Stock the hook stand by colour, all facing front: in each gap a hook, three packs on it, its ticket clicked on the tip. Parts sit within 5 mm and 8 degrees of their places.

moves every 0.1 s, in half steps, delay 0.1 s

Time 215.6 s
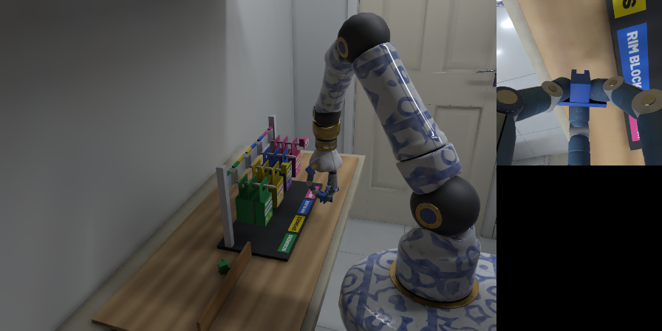C525 R547644508499600501461499592010t500486646i511509646m491505645e553528446

Rt500524485i471479476m527485478
hold
hold
R500484502498512502500
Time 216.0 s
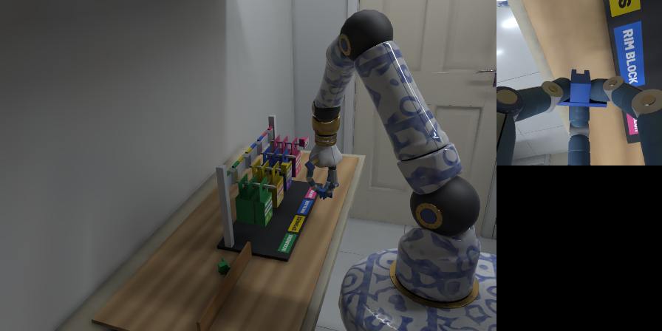C525 R547642508500600501461499592009t500486646i511509646m491505645e554527445

R500466502498526502500
R500448502499544504500
R497432505499558506500
R488424511499566506500t500526484i469477473m529484476
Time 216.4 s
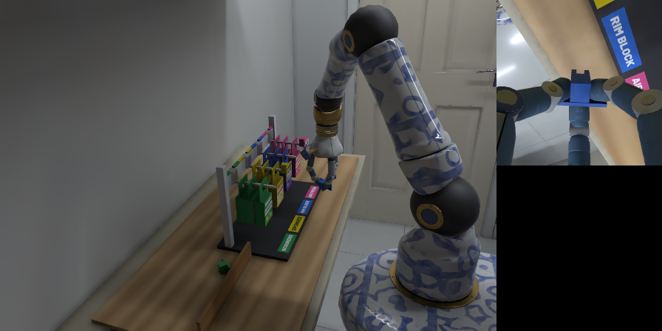C525 R547633508497600501485499599009t500486646i511509646m491505645e555525442

R479426515497572505500t500529481i466476468m532482471
R470432521497576503500t500532477i464474463m534480466
R462440525496576501500t500533476i462473461m536480464
R458450524496570501500
